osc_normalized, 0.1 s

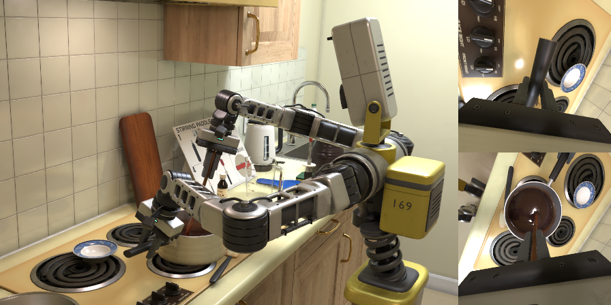R 454 157 238, 15 21 -96, 68 68 26, 9. L 465 402 93, 41 4 -91, 91 2 42, 23. Base. Camera -375 1341 673, 52 -81 -25, -83 -55 4

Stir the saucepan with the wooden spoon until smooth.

[-0.052, 0.039, 0.000, 0.026, 0.031, 0.008, 1.00, 0.000, 0.000, 0.000, 0.000, 0.000, 0.000, 0.69, 0.000, 0.000, 0.000]
